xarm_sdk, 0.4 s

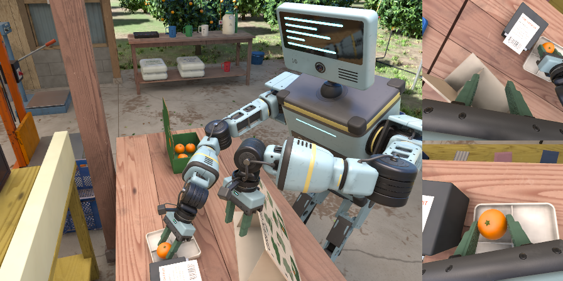R 732 -87 42, 56 -1 -83, -1 -100 1, 49. L 614 119 250, 17 1 -99, 1 -100 -1, 50. Base. Camera 1011 561 835, -51 -71 -48, -82 58 0
right.set_servo_cartesian([732.4, -86.8, 41.8, 179.4, -34.0, -0.3])
right.set_gripper_position(381)
left.set_servo_cartesian([613.9, 119.1, 250.5, -179.3, -9.8, 0.2])
left.set_gripper_position(384)
base.move(0.0, 0.0, 0.0)

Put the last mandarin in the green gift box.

right.set_servo_cartesian([696.3, -111.6, 114.2, 180.1, -32.2, -2.6])
right.set_gripper_position(363)
left.set_servo_cartesian([613.6, 119.0, 251.0, -179.3, -9.8, 0.2])
base.move(0.0, -0.1, 0.0)
